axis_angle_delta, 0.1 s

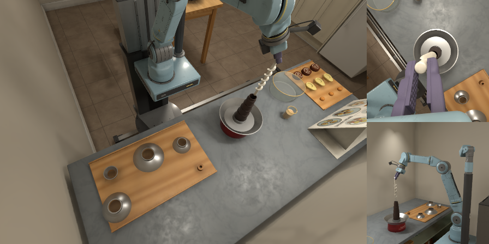R 568 173 443, 23 49 -84, 91 -42 0, 12. Base. Camera 817 -353 831, -41 31 -86, 50 86 8

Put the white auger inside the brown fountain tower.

position: 0.0 0.0 -0.1; gripper: 0.0
base: 0.0 0.0 0.0
